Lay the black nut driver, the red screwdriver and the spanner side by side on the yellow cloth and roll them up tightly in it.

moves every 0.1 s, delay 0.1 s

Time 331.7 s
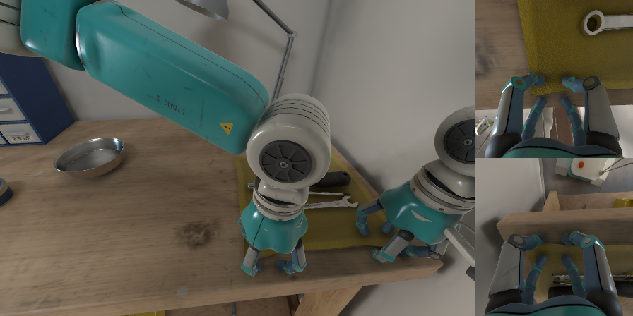C536 R562577294500599512427492568039t500474623i526500623m500526623r474500623e571548221 L512576289501600504568497573039t500526623i527500623m500474623r474500623e448493304

R499501500t500504501i496500501m500495500r505500500 L500501500t500496500i496500500m500504500r504500500
Rm500495500r505500500 L501502500t500495500i496500500m500505500r505500500
R498501500t500504500i496500500m500495500r506500500 L501501499t500494500i495500500m500505500r505500500
R497501499t500505500i495500500m500495500r506500500 L501501499m500505500r505500500
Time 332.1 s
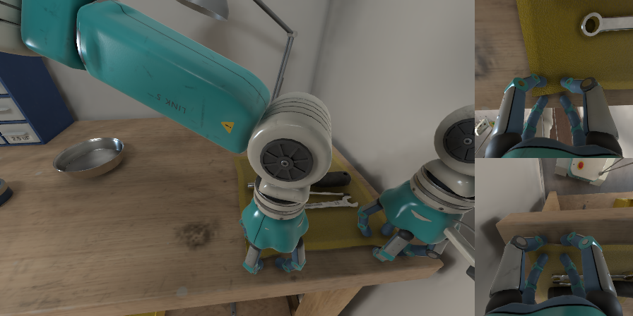C536 R562577294500599512427492568031t500478623i523500623m500522623r478500623e571548221 L513576289501600504568497573032t500522623i524500623m500478623r478500623e448493304

R497501499t500505500i495500500m500494500r506500500 L501501499t500495500i496500500m500505500r505500500
R498501499t500505500i495500500m500494499r506500499 L501501498t500494500i495500500m500505500r505500500
R498501499t500505500i495500500m500494499r506500499 L502501498m500505500r505500500
R498501499t500505500i495500500m500494499r506500499 Lt500494500i495500500m500506500r505500500
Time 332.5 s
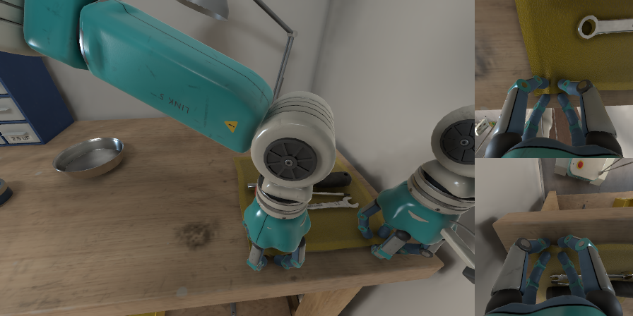C536 R560577294500599512427492568019t500485623i516500623m500517623r484500623e570548220 L514576289500600504568497573019t500516624i519500623m500484624r484500623e449493304

R498501499t500505500i495500500m500494500r505500500 L502501498t500500499i495500500m500506500r506500500
R498501499t500505500i495500500m500494500r505500500 Li495500500m500506500r506500500
R498501498t500505500i495500500m500494499r506500500 L502501498t500502500i494500500m500506500r506500500
R498502498t500505500i495500500m500493499r507500499 L502501498m500507499r507500499
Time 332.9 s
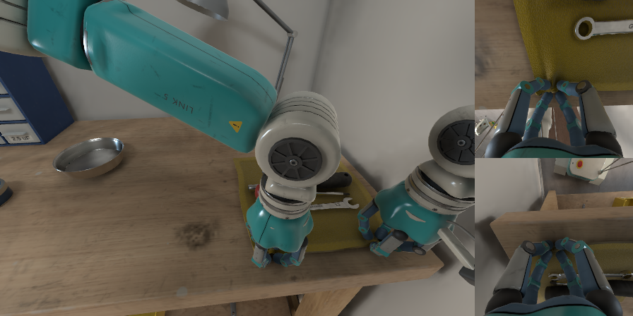C536 R560577294500599513427491568010t500490623i511500623m500513624r487500624e570548220 L514576289500600504568497573013t500516623i515500624m500490624r490500624e450493303

R498502498t500505500i495500500m500492499r503500499 L502501499i499500499m500507499r507500499
R497502498t500506500i494500500m500494499 L502501499i500500499m500508501r508500501
Rt500507499i493500500m500498498 L502501499m500508501r508500501
R499502498t500508498i491500501 Lt500499499i498500499m500508499r508500499
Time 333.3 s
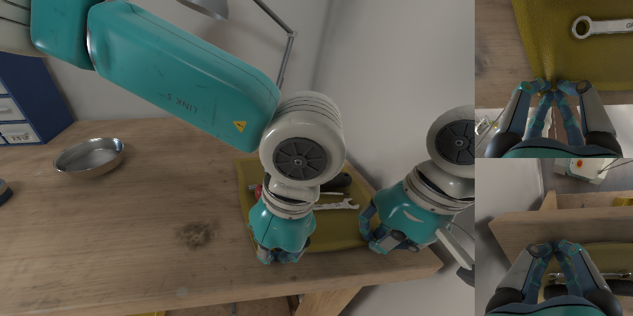C536 R559576294500599513427491568004t500494625i507500625m500511625r487500625e569548220 L515576289500600504568497573009t500517623i515500623m500494627r494500627e450493303

Rt500508498i491500499 Lt500488494i483500491m500519485r519500485
R500502499t500514491i482500487m500481490r519500489 L500502498t500479487i471500480m500532470r532500470
Rt500525481i469500471m500468478r532500477 L500501499t500476484i466500472m500539458r539500458
R500502499t500532473i460500457m500462466r538500466 Li468500474m500538461r538500461
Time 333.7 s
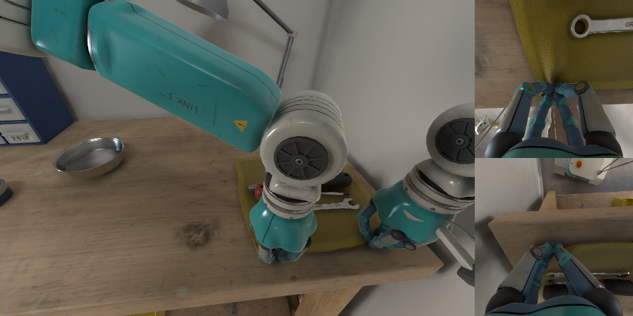C536 R559576294500599512427491568000t500495625i505500626m500508623r490500623e569548220 L515576289500600503568497573002t500510620i510500621m500495625r496500625e450493303

Rt500530475i460500460r537500467 Lr537500462
R501501499t500529476i460500461
Rm500464467
hold
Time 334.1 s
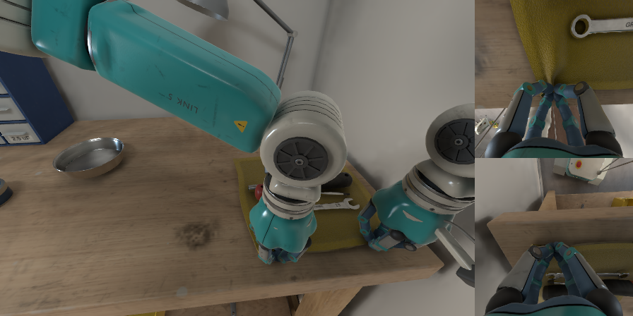C536 R558576294500599512427491568000t500496624i505500625m500507623r492500623e569548220 L515576289500600503568497573001t500510620i510500620m500495625r496500625e450493303

R501501498 L500499499
R502500494 L500499495
R502500488501501500500 L501498489
R502499480r535500468 L501498481
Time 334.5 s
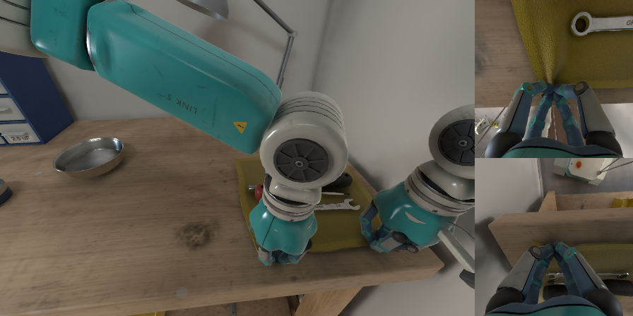C536 R559576292500599513427491568000t500496624i505500625m500507623r492500623e569549218 L515576287500600503568497573001t500510620i510500620m500495625r496500625e451493303

R503498473502500500500 L501497475
R503497471502500500500 L501497473500500501500
R502496472502500500500 L501497473
R502492476503500500500 L500493477
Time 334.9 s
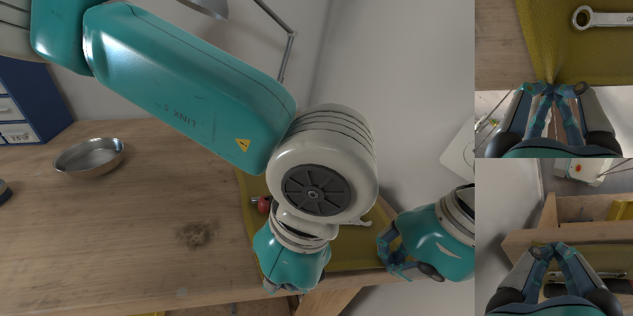C536 R559575281500599516427489568000t500496624i505500625m500506623r492500623e570551207 L515575276500600503568498573001t500510620i510500620m500495625r496500625e453495302

R502488481505500500500 L500488482
R502486490506500501500 L500485490
R501487497505500501500 L499487497
R501491500 L499492501
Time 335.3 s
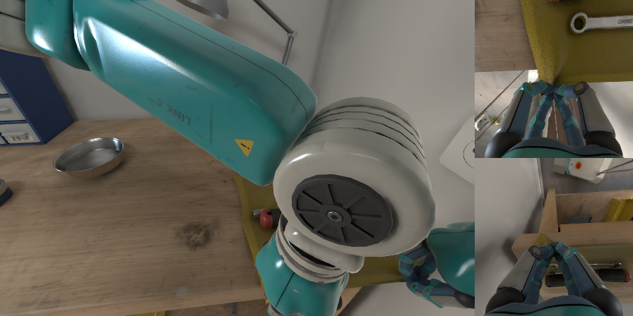C536 R560570276499597523427483567000t500496624i505500625m500506623r493500623e571551200 L515570272499600503568498573001t500510620i510500620m500495625r496500625e454493302

hold
hold
hold
hold
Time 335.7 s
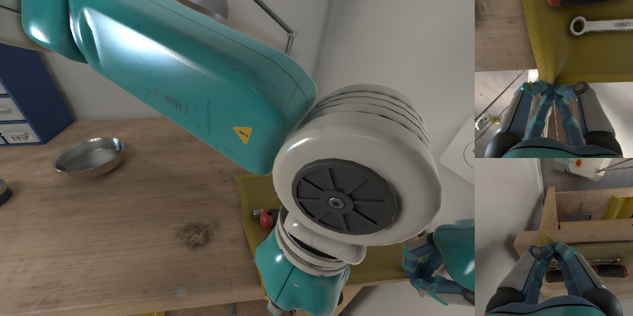C536 R560570276499597524427483567000t500496624i505500625m500506623r493500623e571551200 L515569272499600503568498573001t500510620i510500620m500495625r496500625e454492302

hold
R499495504502500500500 L500494504
R499491509504500500500 L499490509499500500500
R499486516505500500500 L498486517497500500500
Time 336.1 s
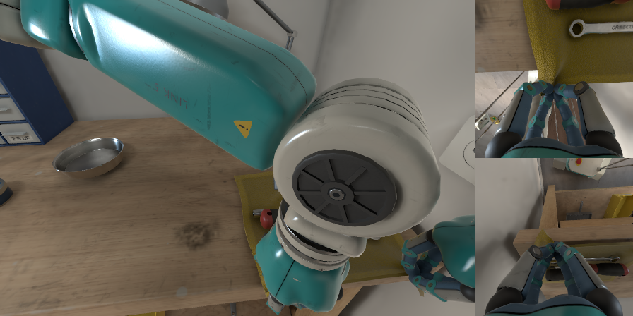C536 R560568278499596526427481566000t500496624i505500625m500506623r493500623e571551202 L515568274499600503569498573001t500510620i510500620m500495625r496500625e453491303

R500484521505500500500 L498484523495500500500
R499486524504500500500 L498486527494500499500
R499489524503500500500 L498489530493500499500
R499490524502500500500e496497522 L497490530493500500500
